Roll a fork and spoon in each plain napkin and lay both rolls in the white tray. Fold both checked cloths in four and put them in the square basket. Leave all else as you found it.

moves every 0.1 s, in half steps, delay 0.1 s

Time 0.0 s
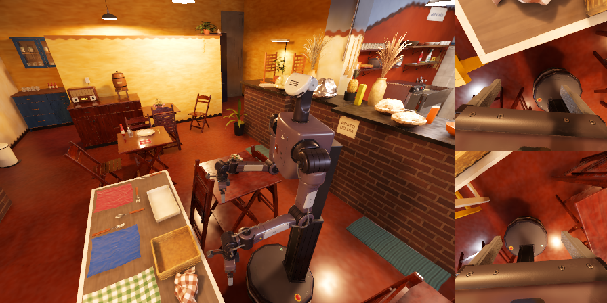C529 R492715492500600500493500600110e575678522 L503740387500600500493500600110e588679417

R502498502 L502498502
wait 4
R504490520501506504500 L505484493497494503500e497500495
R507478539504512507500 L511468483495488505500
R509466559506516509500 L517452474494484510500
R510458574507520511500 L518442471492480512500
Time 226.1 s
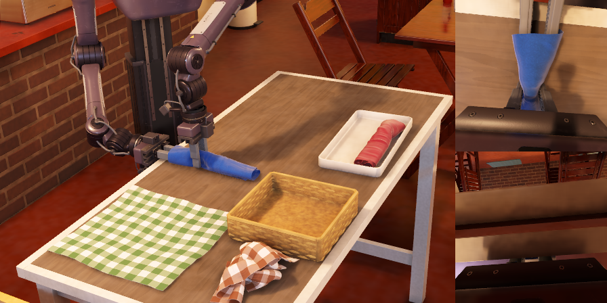C527 R453724682587499450550500587018e378680777 L464727675505600498550500587027e496623733

hold
hold
hold
L501498503498500499496
hold
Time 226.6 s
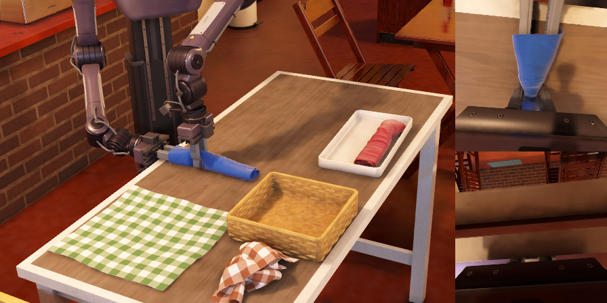C527 R453724682586499450550500586018e378680777 L464727675505600498550500587024e495623733

L501498503499500502496
hold
hold
hold
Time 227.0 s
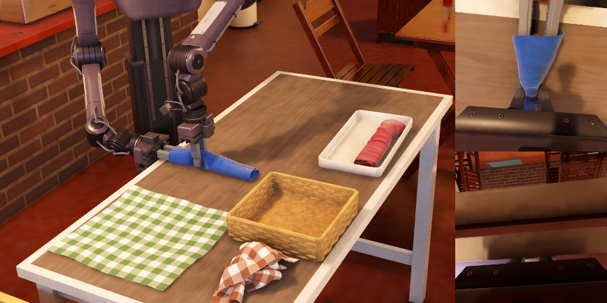C527 R453724682586499450550500586018e378680777 L464727675504600497550500587019e496623733

L500498504500500500496
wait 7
R501500503500500500510
R501500503500500500505
hold
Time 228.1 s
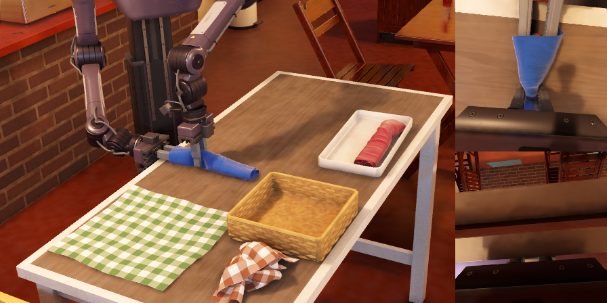C527 R453724682586499450550500586018e378680777 L464727675505600497550500587019e496623733

hold
L501498503
hold
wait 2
R496498505
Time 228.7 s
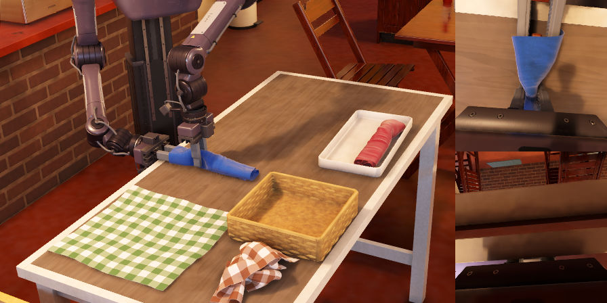C527 R453724682586499450550500586023e378680777 L464727675504600497550500587019e496623733

R493498506
R488498509
R486498510
R486498510
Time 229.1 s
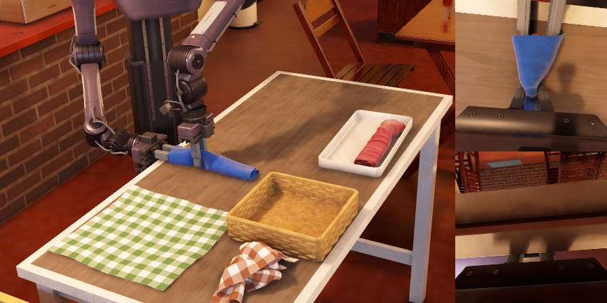C527 R451724683586499450550500586023e377680778 L464727675504600497550500587019e496623733

R488498510
R488498510
R485498512
R485498512
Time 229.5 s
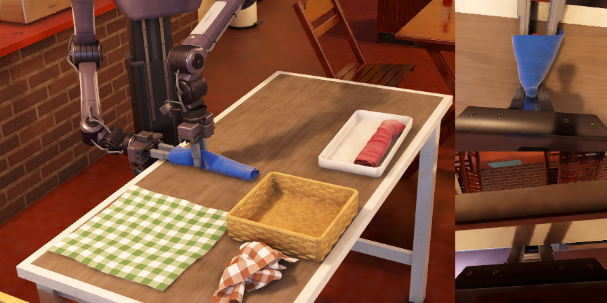C527 R448724685586499450550500586023e375679780 L464727675504600497550500587019e496623733

R486498510
R488498510
R485500512
R483498513
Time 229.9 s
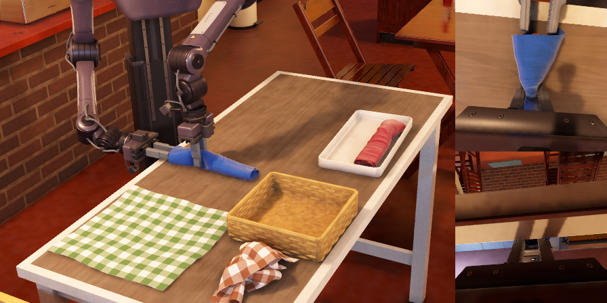C527 R444724687586499450550500586023e373679782 L464727675504600497550500587019e496623733

R480496514
R477494517
R474494518
R478496513
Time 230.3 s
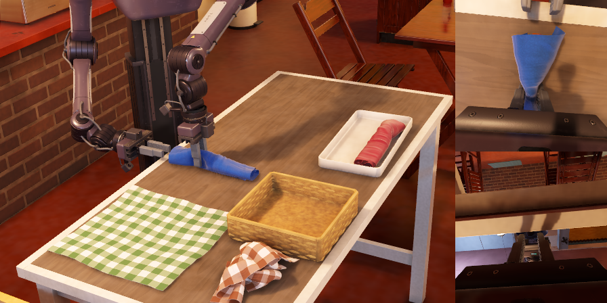C527 R439723690586499450550500586023e371678784 L464727675504600497550500587019e496623733

R486496510
R493496506
hold
hold
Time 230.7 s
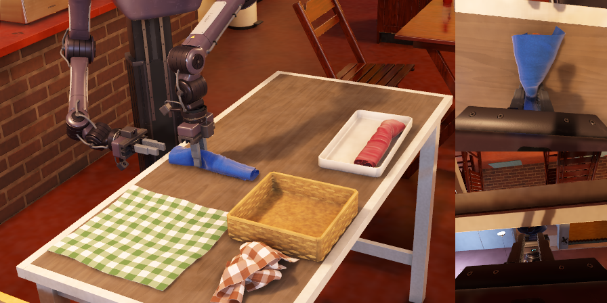C527 R436723692586499450550500586023e369677786 L464727675504600497550500587019e496623733

R496496505493498506500 L504494506
R489490507485498512504 L507488509
R480486508479500518500 L512480513
R476484508473500522506 L516476514
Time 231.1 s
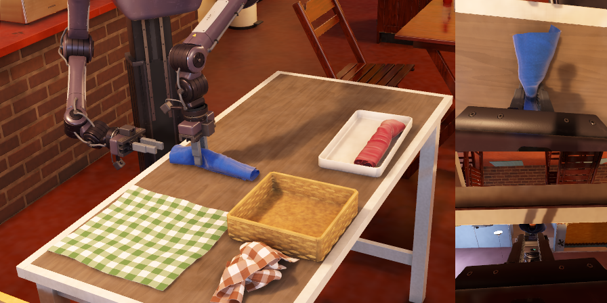C527 R435722692587501450549509587023e367676787 L465726676504600497550500587019e498623733

R475482510470498523500 L518476515
R476482508470498523500 L518476515
R476484506472498524500 L520478514500496500500
R480486503472496524500 L522482515500494500500
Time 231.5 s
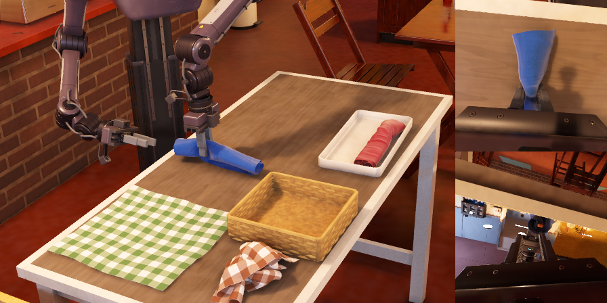C527 R429718694587506451544536582029e362674791 L469721679504600497550500587019e505619734

R485488499472492524500 L526486516500490500500
R490488498474490525500 L531488514500486500500
R492490497476490525500 L533490514500484500500
R492492497476490525500 L533490514500484500500
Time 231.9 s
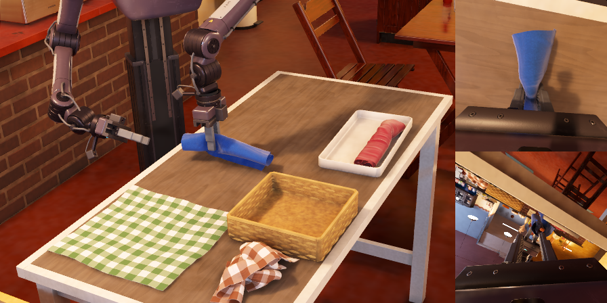C527 R426716693588512453532557575029e356671792 L474718681505600497543500590019e512617735

R491490497474490525500 L533490514500484500500
R491490497474490525500 L531490514500484500500
R491492497476490525500 L531490514500486500500
R491492497476488525500 L533490514500486500500
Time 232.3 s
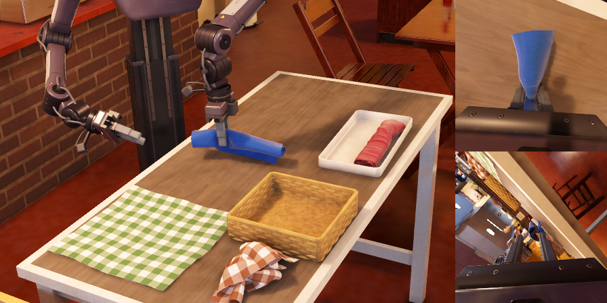C527 R423714692588522458511577563029e350669790 L482716684505600498530500595019e519617738

R491492497476488525500 L533490514500484500500
R491490495474490525500 L533490514500484500500e522492510
R491490495474490525500 L533490514500484500500e523490513
R489492496476490525500 L533490514500484500500
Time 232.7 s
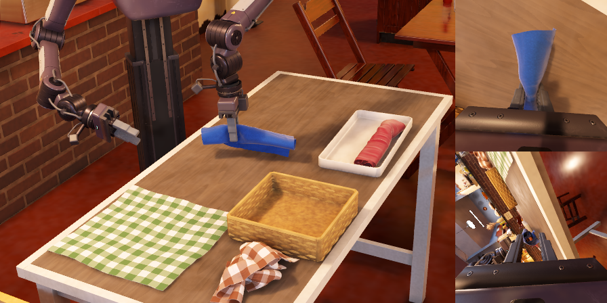C527 R421713691587530460493587549029e345667788 L488715686505600499520500598019e525615741

R489492496476490525500 L531490514500486500500
R491490497474490525500 L531492514500486500500
R491490495474490525500 L533492514500484500500
R489490494476490525500 L533490514500484500500
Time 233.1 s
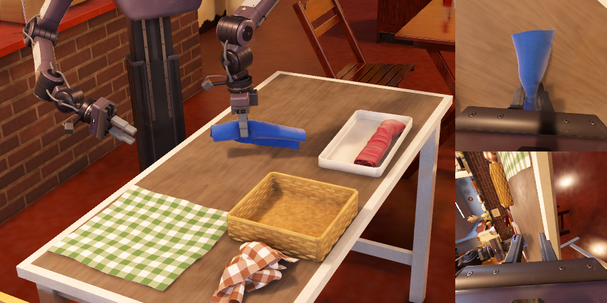C527 R419711689583540460470591528029e340664787 L496713689505600499507500600019e531614744

R489490496476490525500 L531490514500484500500
R488492493474490525500 L532490512500484500500
R489492494476488525500 L536492511500484500500
R491492495478486524500 L539494510500482500500
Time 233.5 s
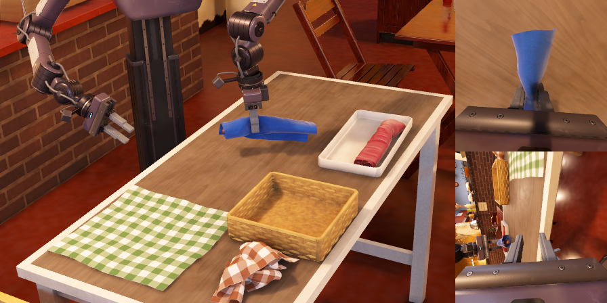C527 R416709687577548458451587508029e336661785 L503711691505600500495500600019e536614748

R492494493481480523500 L542496507500478500500
R494496493485476522500 L548498503500476500500
R494496493487474523500 L549498499500476500500
R496498494489474524500 L549498499500476500500
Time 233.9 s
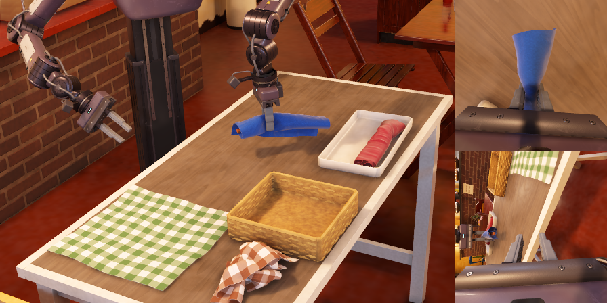C527 R414708685574556463437576488029e331659779 L513710692505600501478500598019e540614752

R496496494489474524500 L549498501500476500500
R494496493487474523500 L551500502500476500500
R492496493487474523500 L551500500500476500500
R491498495487474523500 L549498499498476499500e505494504
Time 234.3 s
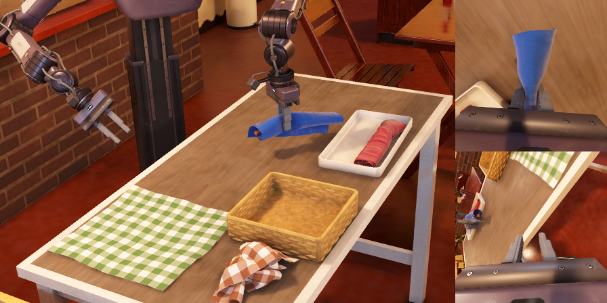C527 R413708683570566473428562468029e326655767 L524711691505600502460500592019e542614754

R492498493487474523500 L549498501498476499500
R494496493487474523500 L551498500500476500500
R492496493487474523500 L551500502500476500500
R492496493489474524500 L549500501500476500500
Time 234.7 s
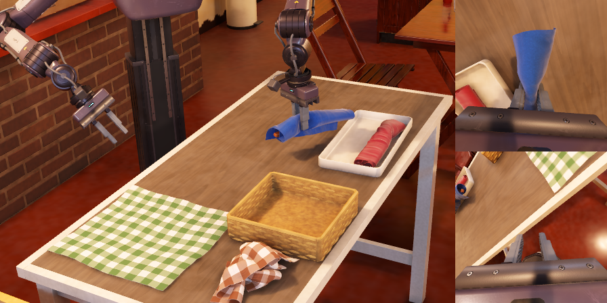C527 R411707681562576479427545448029e323650756 L535711690504600503444500583019e544614756

R492496493489474524500 L549500501500476500500
R490496492487474523500 L549498499500476500500
R490496492487474523500 L549498499498476499500
R492496493487474523500 L549498501498476499500
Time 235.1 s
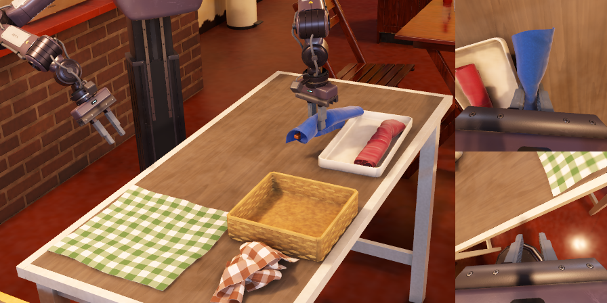C527 R409707679551584483433527431029e323646746 L546711690504600504430500571019e544615756

R491496490487474523500 L549500501500476500500
R491496490487474523500 L549500501500476500500
R491496490487474523500 L549498501501476498500
R490494492488474521500e516492461 L547498500500476500500
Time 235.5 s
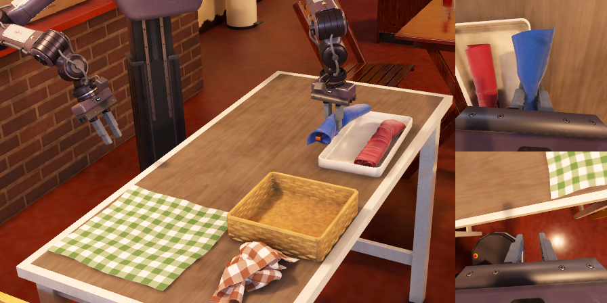C527 R408707676539591484445508417029e325644738 L557711689503600504418500557019e543616755

R493494495491480518500e511486466 L536498500500482500500
R493496495493486512500e509490476 L525498503500488500500
Re507496486 L511498504
L502498507499498497500
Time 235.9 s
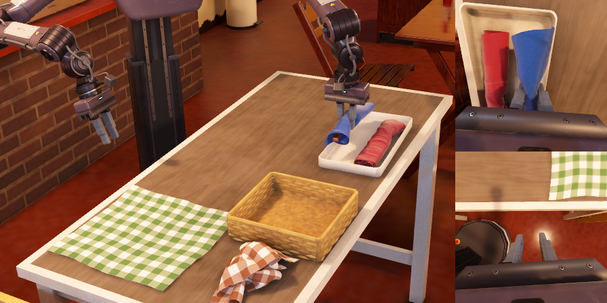C527 R406706674530594483457497410029e326642732 L565711688502600505411500546019e538618751

R499498504500500500500
L498496506500500500500
hold
hold
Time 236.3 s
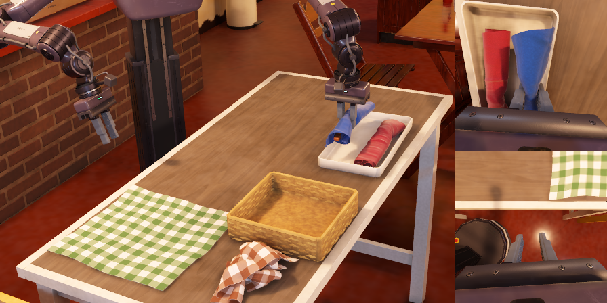C527 R406706675530594483458497409029e326641731 L565711689503600504411500546019e539618751

hold
hold
hold
L495498507
R499500504
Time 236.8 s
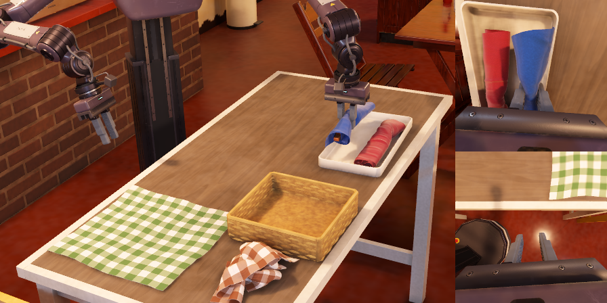C527 R406706675530594483458497409029e326641731 L565711689503600505411500546019e538618751

hold
R499498502
hold
L499500504
L503508503
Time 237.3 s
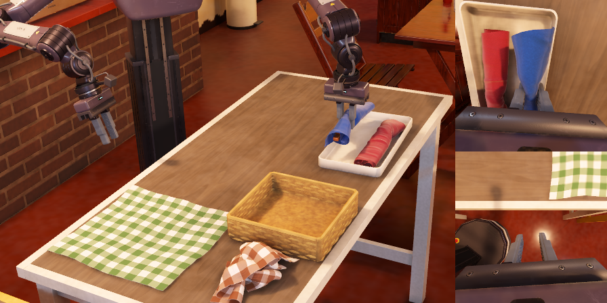C527 R406706675530594483458497409029e326641731 L565711689503600505411500546019e539618752

L506520500
L511530500500498500500e439532458
L511530498e427540456
L508524495e440538472
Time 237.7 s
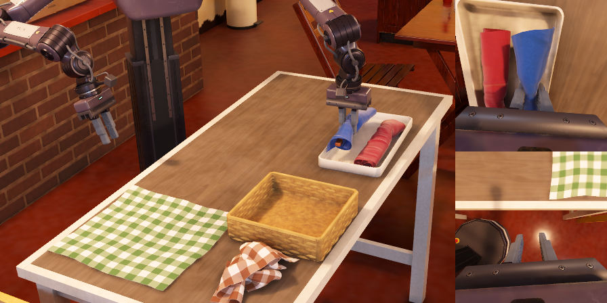C527 R406706675530594483458497409029e326641731 L566716688502600505411500545019e532622747

L505520498e474524490
L500520506e496512500
L498520512e502508505
L496516511e505504504
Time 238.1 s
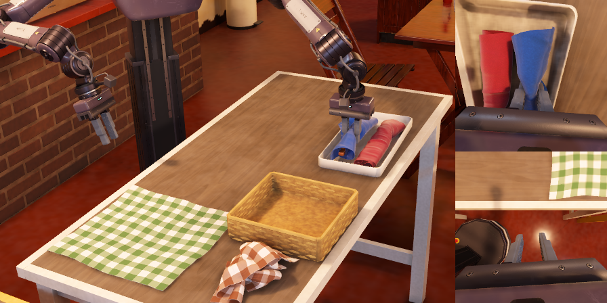C527 R406706675530594483458497409029e326641731 L568721686503600505411500545019e525627743

L494514511e503504503
L493510508
L495508509
L493504506
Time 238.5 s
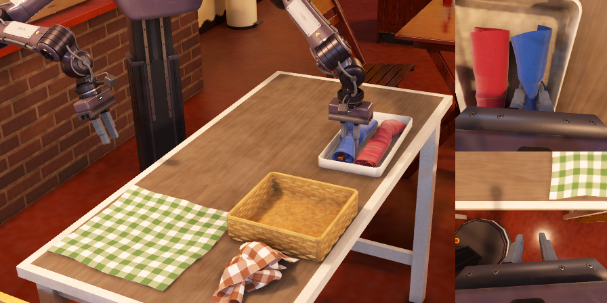C527 R406706675530594483458497409029e326641731 L567725687503600505411500545019e526628744

L495502507
hold
hold
hold
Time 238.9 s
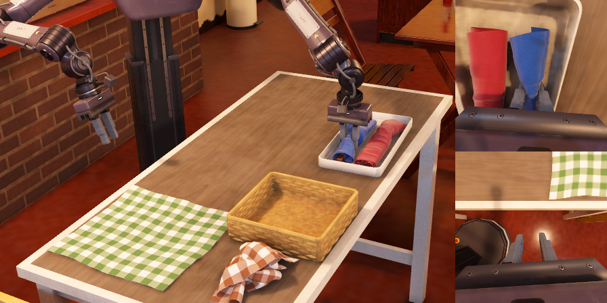C527 R406706675530594483458497409029e326641731 L567726687503600505411500545019e525628744

L500490506498500499500
L502478505
L505466504497500497500
L506456502498500495500
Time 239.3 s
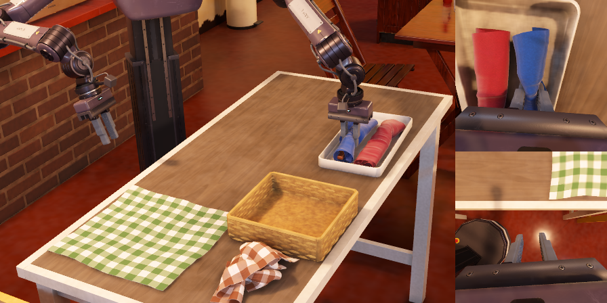C527 R406706675530594483458497409029e326641731 L567724687503600504411501545019e527626745

L509452499498500493500
L511456498496500492500
L516458497495500492500
L520462497495500490500
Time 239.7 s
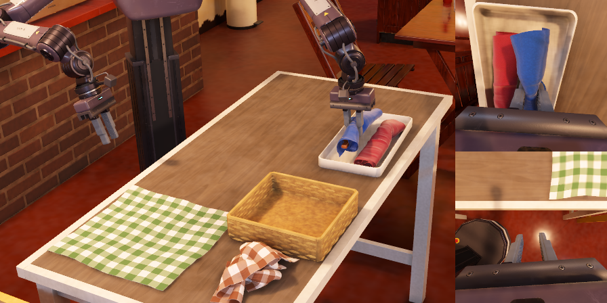C527 R406706675530594483458497409029e326641731 L570715685508600502411507545019e534618748

L517470495496500492500
L512478496496500494500
hold
hold
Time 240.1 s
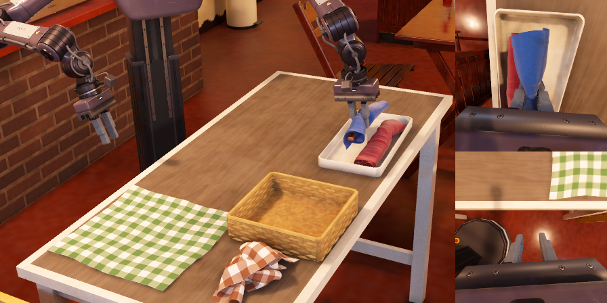C527 R406706675530594483458497409029e326641731 L574709683514599498412513545019e538614750

hold
hold
hold
hold
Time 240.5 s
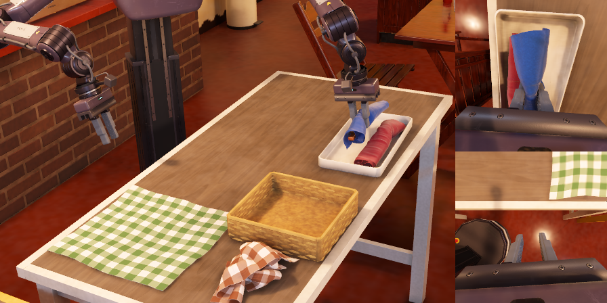C527 R406706675530594483458497409029e326641731 L574709683515599498412514545019e538613750

hold
hold
hold
L499502504
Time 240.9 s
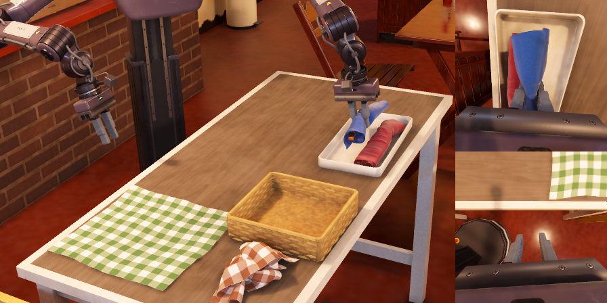C527 R406706675530594483458497409029e326641731 L574709683515599498412514545019e538613750

L499510504
L498516506499500497500
L495520507
L493522508
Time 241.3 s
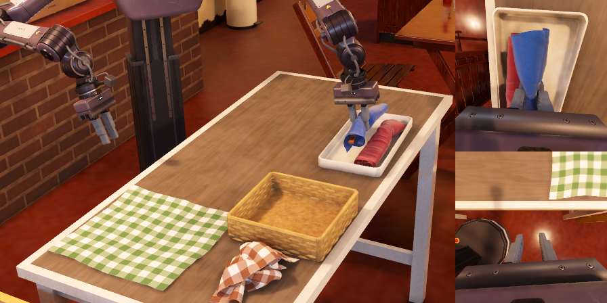C527 R406706675530594483458497409029e326641731 L574712683516599498412515545019e538615750

L490520509
L485516512501500503500
L483516513502500505500
L481516512504500508500
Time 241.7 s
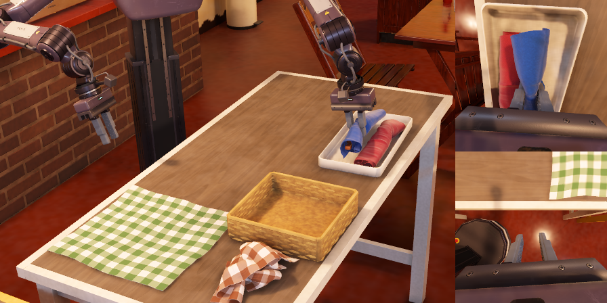C527 R406706675530594483458497409029e326641731 L571717685514599498412514545019e538617751

L483516513504500508500
L482516515502500505500
L480516514504500506500
L482516515505500508500
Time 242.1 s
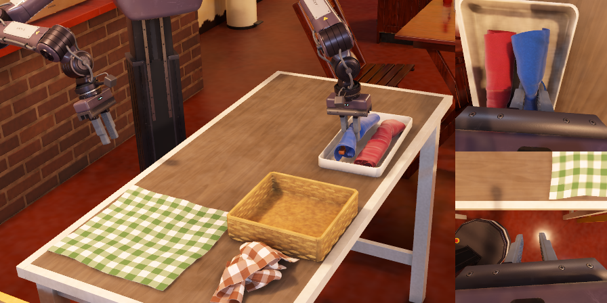C527 R406706675530594483458497409029e326641731 L568720686510599501411509545019e537620750

L483516513503500510500
L485514512504500508500
L490508509502500505500
hold
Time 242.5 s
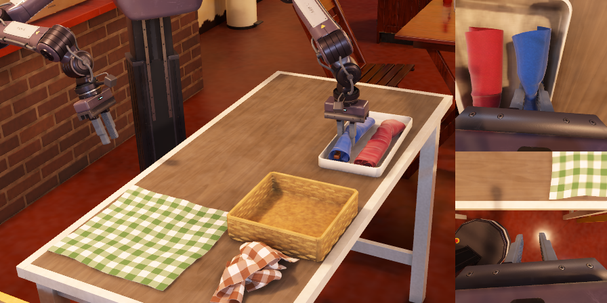C527 R406706675530594483458497409029e326641731 L565724688504600504411501546019e532624747

hold
hold
L498500506
L500502504
L500504504
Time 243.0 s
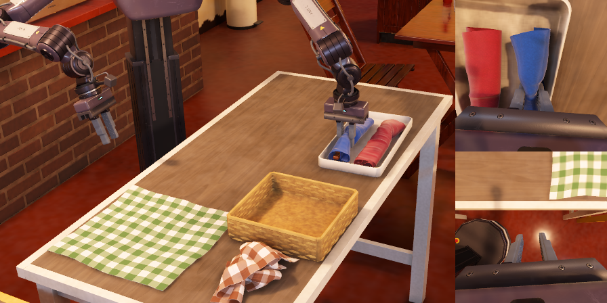C527 R406706675530594483458497409029e326641731 L565725688503600505411500545019e530625746

L500502504
L499500504
hold
L497498508
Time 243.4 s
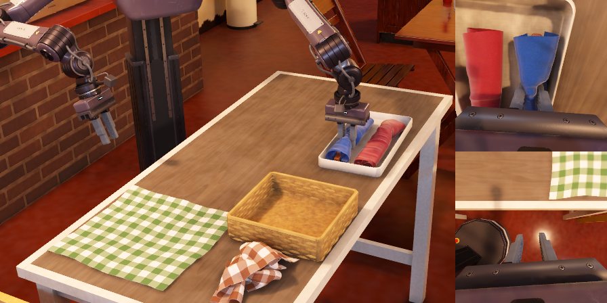C527 R406706675530594483458497409029e326641731 L565726688503600504411500546019e527627745

hold
hold
hold
L498496506500500500510
L498496506500500500516
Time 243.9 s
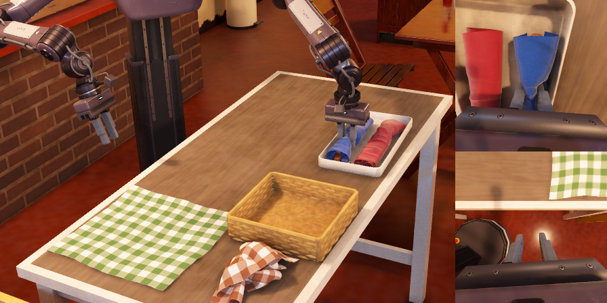C527 R406706675530594483458497409029e326641731 L565726688503600504411500546019e527627745

L500496506
L500496506499500502522
L498496506
L498494506
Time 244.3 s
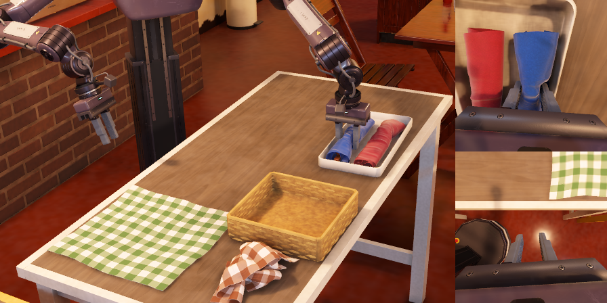C527 R406706675530594483458497409029e326641731 L566726687502600505411500546041e526628744

hold
hold
hold
hold
hold
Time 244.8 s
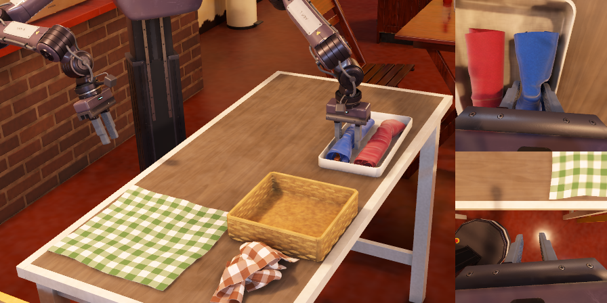C527 R406706675530594483458497409029e326641731 L566726687502600505411500546041e526628744

hold
L497496508
hold
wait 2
L497492508
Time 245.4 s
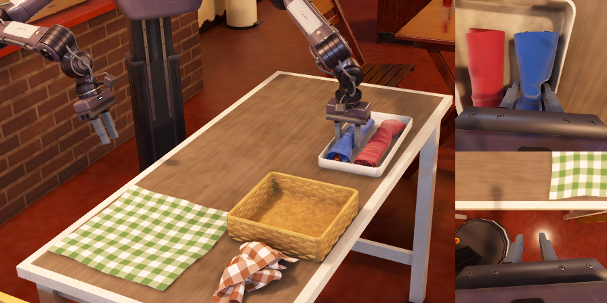C527 R406706675530594483458497409029e326641731 L566725687502600505411500546041e526628744

L497486508
L498482510
L497480509500500500503
L497474508
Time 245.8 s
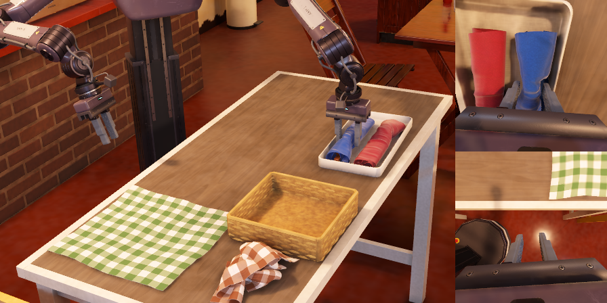C527 R406706675530594483458497409029e326641731 L566723688502600504411500546041e528626745

L495470509
L494464511499500497500
L492456510498500495500
L493450508498500495500
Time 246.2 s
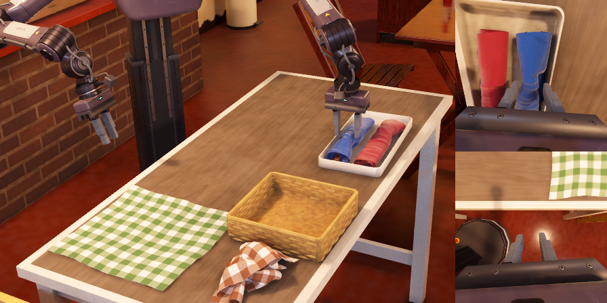C527 R406706675530594483458497409029e326641731 L565716688504600504411502545044e536619749

L493450508498500495500
L493460506
L495474507
L497486503500500500500
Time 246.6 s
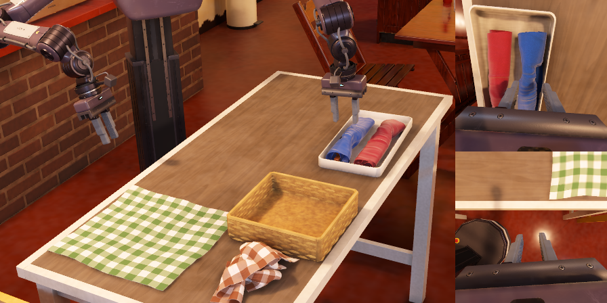C527 R406706675530594483458497409029e326641731 L564707689507600502411505545044e543612755

hold
hold
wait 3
L499500502
hold
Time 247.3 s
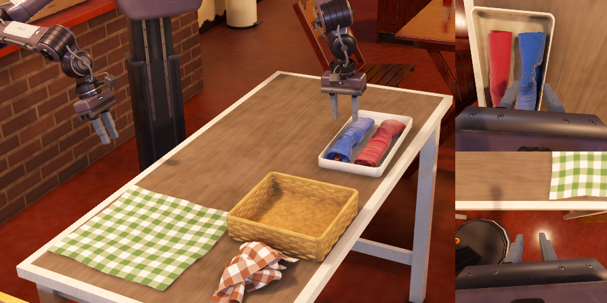C527 R406706675530594483458497409029e326641731 L564706689507600502411505545044e544611756

L499500502
hold
hold
hold
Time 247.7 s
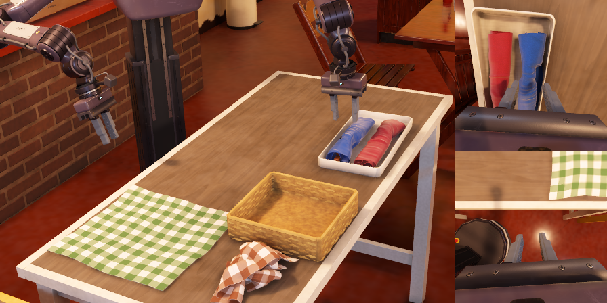C527 R406706675530594483458497409029e326641731 L564706689507600502411505546044e543611755

R499494502 L500494504
R499482502e505488498 L499482504e494480493
R499464502e505470498 L499464504e494464493
R499452504e506462496 L499450502e496458494
R499450504e504464495 L499450504e495460496
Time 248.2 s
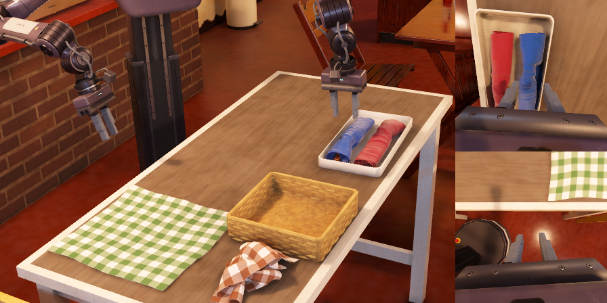C527 R406702674530594483458497410029e326637731 L564702689507600502411505546044e544607755

R499458502e506466496 L499456504e494464493
R501460503e506466496 L500460504e494466493
R501462503e505466498 L500464504e494466493
R499472502e506468500 L499472504e491470490
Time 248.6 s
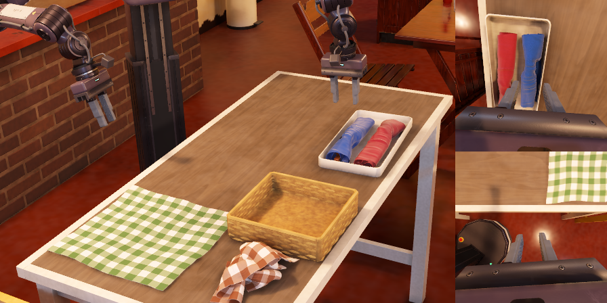C527 R406693675530594483458497409029e326628731 L564693689507600502411505545044e544598756

R499488504 L499488504e488486491
hold
hold
hold
